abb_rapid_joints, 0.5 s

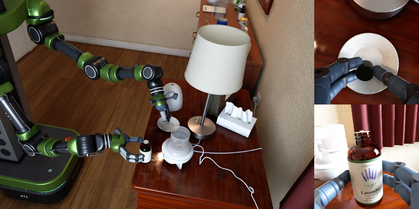R joints 15 18 105 58 -51 46, 759 -331 808, 97 -25 -1, -25 -97 -1, 40, tips 0 -29 145, 12 28 146, -12 28 146. L joints -21 69 43 26 -75 115, 823 -91 788, 35 5 -93, 17 -98 2, 16, tips 0 16 143, 12 -15 145, -12 -18 146. Torso joints 259. Camera 865 -999 1596, -8 78 -62, 98 16 7
T_ROB_R: MoveAbsJ [15.4,18.0,105.2,57.5,-50.7,45.7], vmax, fine, tool0;
T_ROB_R: g_MoveTo 39.8;
T_ROB_R: Set_thumb [0.0,-29.2,144.8];
T_ROB_R: Set_index [11.5,27.7,146.1];
T_ROB_R: Set_middle [-11.5,27.8,145.6];
T_ROB_L: MoveAbsJ [-21.3,69.2,43.0,25.6,-74.6,115.2], vmax, fine, tool0;
T_ROB_L: g_MoveTo 15.6;
T_ROB_L: Set_thumb [0.0,16.5,143.0];
T_ROB_L: Set_index [11.5,-14.7,145.1];
T_ROB_L: Set_middle [-11.5,-17.8,145.6];
Set_torso [259.1];

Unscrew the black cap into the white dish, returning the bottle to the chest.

T_ROB_R: g_MoveTo 25.1;
T_ROB_R: Set_thumb [0.0,2.3,133.3];
T_ROB_R: Set_index [11.5,3.0,137.9];
T_ROB_R: Set_middle [-11.5,2.8,136.7];
T_ROB_L: MoveAbsJ [-21.4,70.7,36.6,26.3,-70.0,113.0], vmax, fine, tool0;
T_ROB_L: g_MoveTo 0.8;
T_ROB_L: Set_thumb [0.0,-8.2,130.4];
T_ROB_L: Set_index [11.5,4.3,136.5];
T_ROB_L: Set_middle [-11.5,5.4,135.5];
